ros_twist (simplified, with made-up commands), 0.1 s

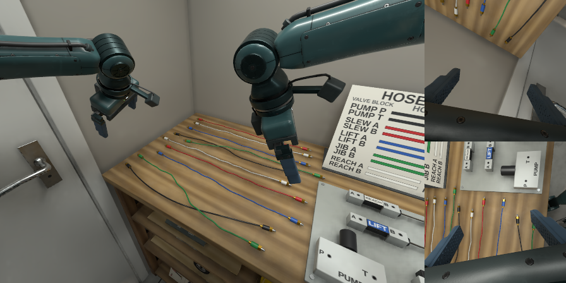R 415 -161 1115, 3 -45 -89, -97 21 -14, 110. L 580 263 1114, 42 37 -83, -88 38 -28, 110. Base. Head 0 34. Camera 118 0 1349, 83 0 -56, 0 -100 0

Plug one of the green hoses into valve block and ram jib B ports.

right_twist: {linear: {x: -0.055, y: 0.042, z: -0.073}, angular: {x: -0.26, y: 0.18, z: -0.26}}
right_gripper: {position: 0.070}
left_twist: {linear: {x: 0.070, y: 0.016, z: -0.081}, angular: {x: 0.35, y: 0.00, z: -0.18}}
left_gripper: {position: 0.070}
cmd_vel: {linear: {x: 0.003, y: -0.002}, angular: {z: 0.00}}
head: {pan: 0.00, tilt: 0.00}
